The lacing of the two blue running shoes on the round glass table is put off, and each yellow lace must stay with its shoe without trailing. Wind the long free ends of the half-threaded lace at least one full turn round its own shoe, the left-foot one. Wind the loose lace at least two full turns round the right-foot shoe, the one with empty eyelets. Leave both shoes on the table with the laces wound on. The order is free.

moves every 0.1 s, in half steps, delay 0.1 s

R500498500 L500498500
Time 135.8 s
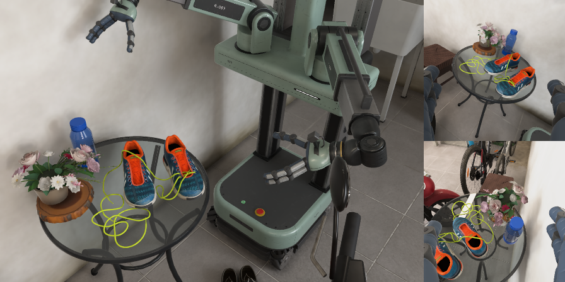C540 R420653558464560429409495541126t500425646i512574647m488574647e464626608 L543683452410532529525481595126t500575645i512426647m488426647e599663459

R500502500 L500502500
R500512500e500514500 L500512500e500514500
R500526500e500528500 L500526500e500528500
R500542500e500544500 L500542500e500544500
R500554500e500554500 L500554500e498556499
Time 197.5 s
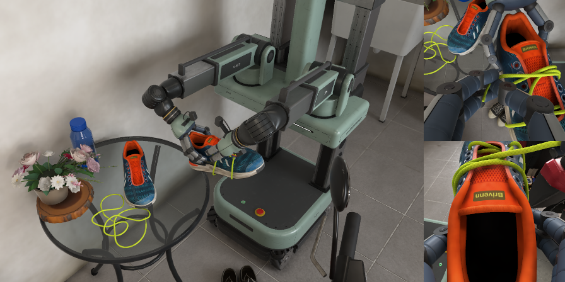C540 R497720503567563461450500413074t500452645i512543646m488542647e472684546 L501704481455576547571500570000t500502645i512497647m488499646e542664473

R457476561512536511500 L429494545500514500500
R454476565514540512500 L422494552500514500500
R453474567514542512500 L418494557499514502500
R452476569514542512500 L416496561499514502500
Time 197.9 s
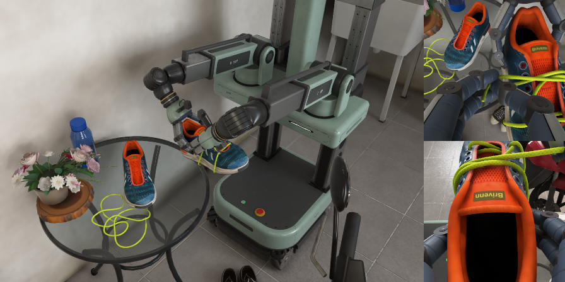C540 R489717513552571453431502427074t500452645i512543646m488542647e474678560 L488704490459576550577500564000t500502645i512497647m488499646e528664478

R452480569514540512500 L416498563500516500500
R453492567513538509500 L416510563500516500500
R455508564513536509500 L419524563500516500500
R456534559510530507500 L426546560500514500500
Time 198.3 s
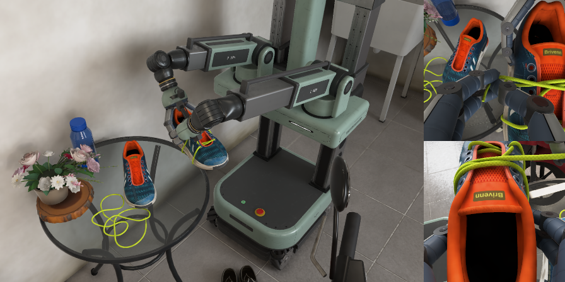C540 R480716525536578448416502446074t500452645i512543646m488542647e476674572 L473705501464576554583500556000t500502645i512498647m488499646e513665485

R456556555507522507500 L433568558500514500500
R458578553505516506500 L440588553499512502500
R459592547504512505500 L445602550499510502500
R464598541505510503500 L454604541
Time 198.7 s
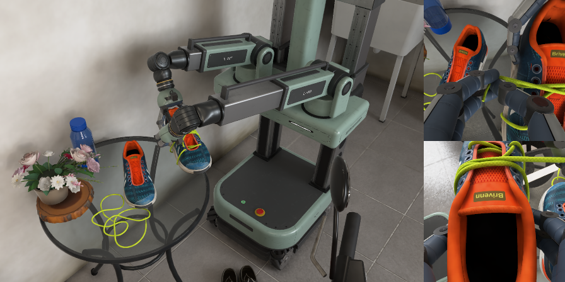C540 R472728534526581448410501457074t500452645i512543646m488542647e476683581 L462719510468576556587500549000t500502645i512498646m488499646e501676491

R471596531505508503500 L461602531500504500500
R483586517505504503500 L475590514
R493574503505502503500 L487580501
R502560487505500503500 L499566487
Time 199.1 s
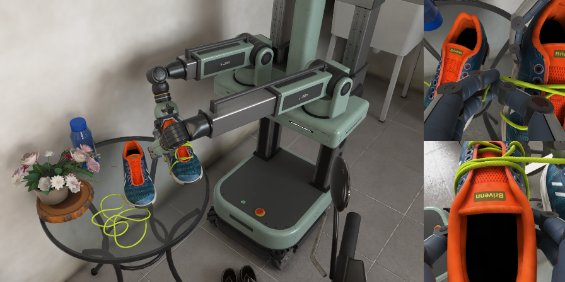C540 R468744538523583449408501460074t500452645i512543646m488542647e474694583 L457736514469576557588500548000t500502645i512498646m488499646e496691494

R508550479505500503500 L505556479
R511540478505500503500 L508546479
R510532482 L507536483
R507524490 L505526489
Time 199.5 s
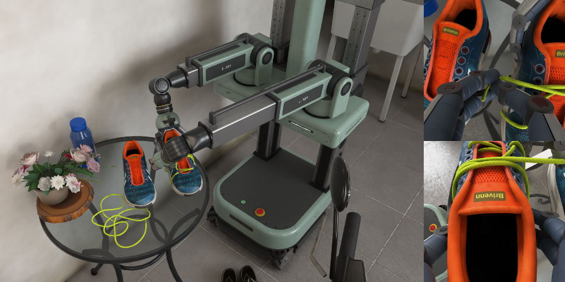C540 R468753535521585452408500461074t500452645i512543646m488542647e476700579 L457745511469576557588500548000t500502645i512498646m488499646e496698491

R505516493500498500500 L503518492
L502508497
hold
hold
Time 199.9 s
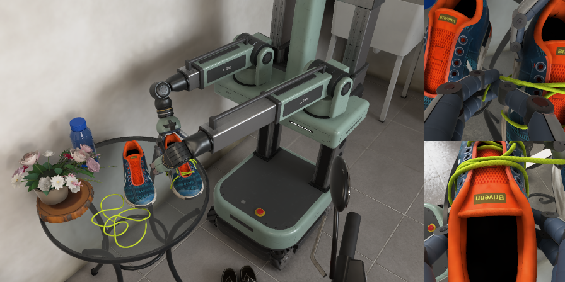C540 R469755534521585452408501461074t500452645i512543646m488542647e476701579 L458748510469576557588500548000t500502645i512498646m488499646e497701490

R503500500502500501500t500519498i500482497m500483499 Lt500479487
Rt500507500i500494500m500494500 Lt500489492i500508494m500507495
Rt500499500i500501500m500501500 Lt500507499i500492499m500491500
Rt500497500i500503500m500503500 Lt500516500i500485500m500486500
Rt500495500i500504500m500504500 Lt500517501i500479501m500480501
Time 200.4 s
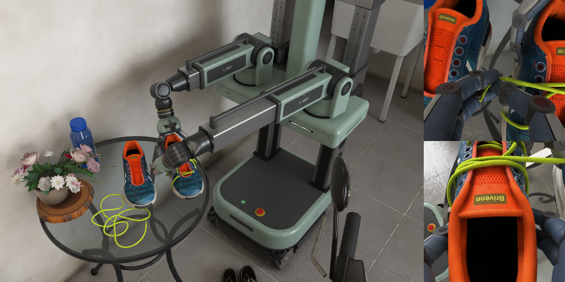C540 R469755534521586453408501461077t500451645i512545646m488544647e476701578 L458748510469576557588500548000t500503643i512498644m488495645e497701491

Rt500484500i500517500m500518500 Lt500525503i500474503m500484502
Rt500488500 Lt500515501i500485501m500490501
Rt500493500i500510500m500511499 Lt500506501i500496501
Lt500499500
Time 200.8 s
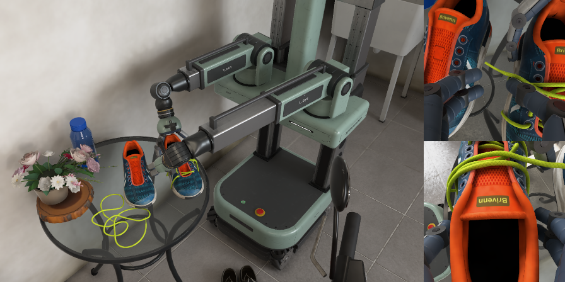C540 R469755534521586453408500461105t500438646i512560647m488560647e476701578 L458748510469576557588500548033t500526645i512474646m488478647e497701491

Li500503500
hold
Lt500499500
hold
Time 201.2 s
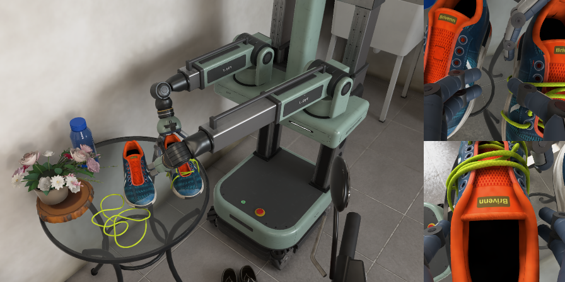C540 R469755534521586453408500461106t500438646i512561647m488561646e476701578 L458748510469576557588500548030t500524645i512477647m488477647e497701491

hold
hold
hold
hold
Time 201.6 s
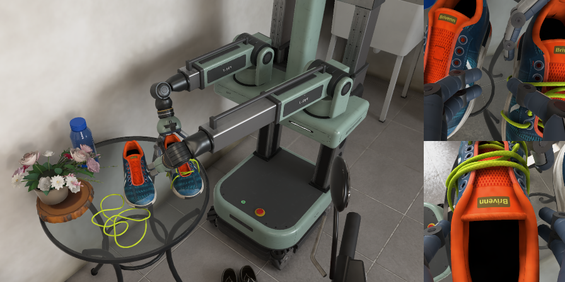C540 R469755534521586453408500461106t500438646i512561647m488561646e476701578 L458748510469576557588500548030t500524645i512477646m488477647e497701491

hold
L500498500
L500496497
L501494496
R500496500 L500488490
R499492502 L500482486
R498482506 L501476481
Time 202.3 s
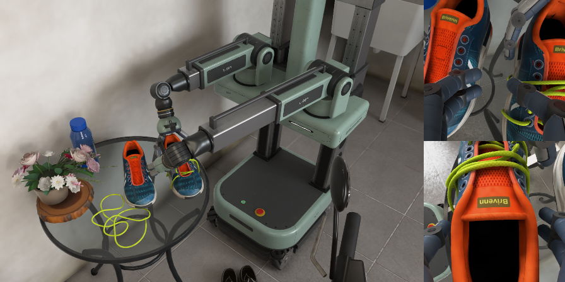C540 R469755534521586453408500461106t500438646i512561647m488561646e476701578 L458746508469576557588500548030t500524645i512477646m488477647e497699489

R495470511 L502472477
R492452519 L504468473498502499500
R488434524 L506466470
R483422527 L506466467494502501500
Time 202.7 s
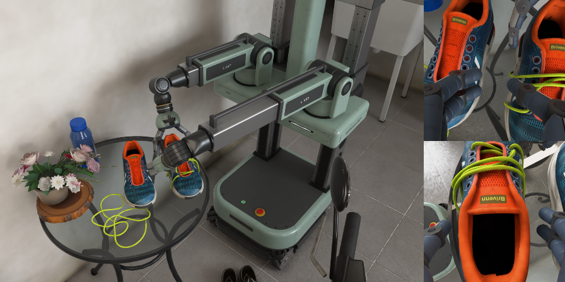C540 R468748537521586453408500461106t500438646i512561647m488561646e475696581 L458741504470577556588500547030t500524645i512477646m488477647e496695485

R476420527t500496500i500504500m500504500 L504470463489502502500
R468426521500502500500 L502478460482504502500t500495499i500504499m500504499
R460434516500504500500 L497486456473506503500t500497500i500503500m500503500
R451446510500506500500 L493492451466508503500t500493498i500505499m500506499
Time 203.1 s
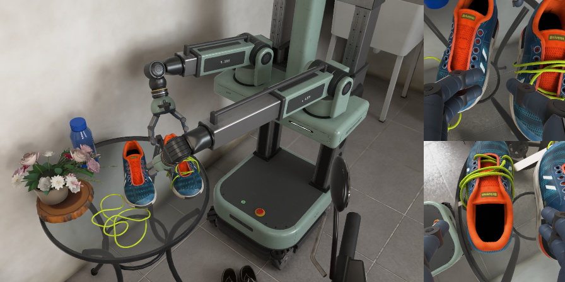C540 R462735541520586452408500462113t500434646i512565647m488564646e471686583 L459737497470581550589505545025t500521645i512479646m488479646e496689483

R448454505500506500500 L488496448461510504500t500501500i500499500m500499500
R444460502500506500500 L488498445456512503500t500495499i500504499m500504499
R443464501502506501500 L489498443455514505500t500502502i500499501m500499501
R440470502502506501500 L489502443453514504500t500502501
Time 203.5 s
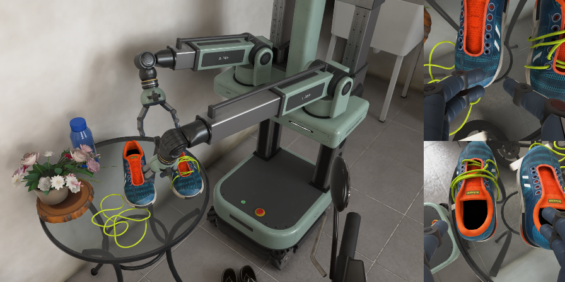C540 R453727541518586452406500465114t500434646i512565647m488564646e463679583 L457737487471591530592518536019t500518644i512481646m488482646e494684484

R438480501502508501500 L489508443453514504500
R438490501500508500500 L489520443453514504500
R436500501502508501500 L489534443455514505500
R436508501502508501500 L489550443456512503500
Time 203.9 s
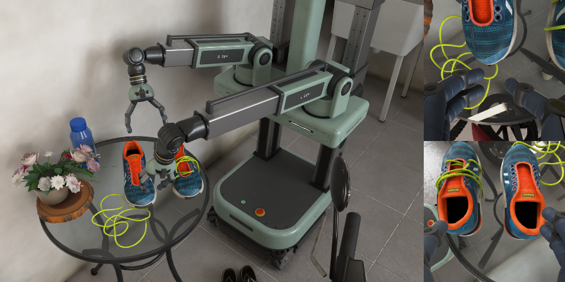C540 R442725542516586452405500470114t500434646i512565647m488564646e454677583 L455741477470595507594528522024t500521645i512480647m488480647e493685487

R438514501502506501500 L489560446456512503500
R443514501500506500500 L491560450459512503500
R450514502500506500500 L493558458463510504500
R460510501 L494544467473508503500
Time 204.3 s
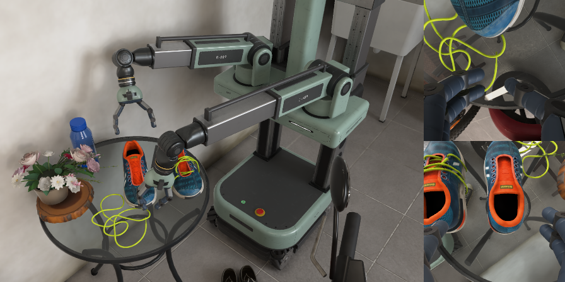C540 R431728542514586452404501473114t500434646i512565647m488564646e445679582 L453751467468594486594533507024t500521645i512480647m488480647e492694490

R473506500502504501500 L496532478480504503500
L498516486489502502500
R494500501
hold
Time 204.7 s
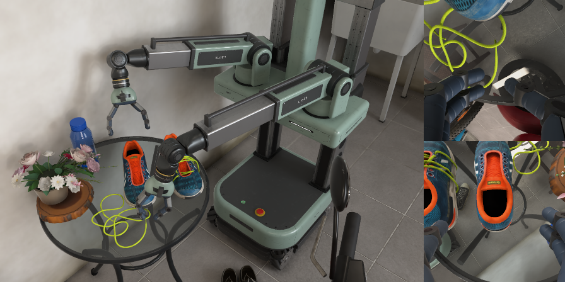C540 R428729542513587452403501475114t500434646i512565647m488564646e442680582 L452756464467592478594534503024t500521645i512480647m488480647e493699492

hold
hold
R503510492 L498502499
R506526485 L497508498
R509550470 L492518494
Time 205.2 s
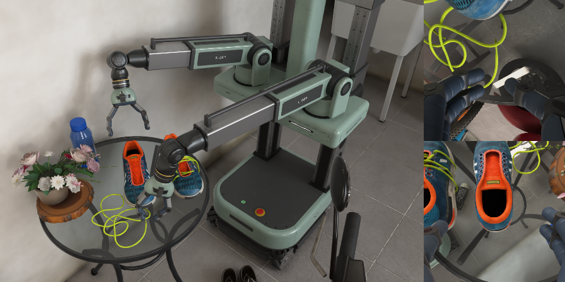C540 R428731541513587452403500475114t500434646i512565647m488564646e442681581 L452756463467592478594534503024t500521645i512480647m488480647e492700491

R512568459500502500500 L489526495
R513580453 L487528494
R513582453 L487528494
R514576456 L490526493
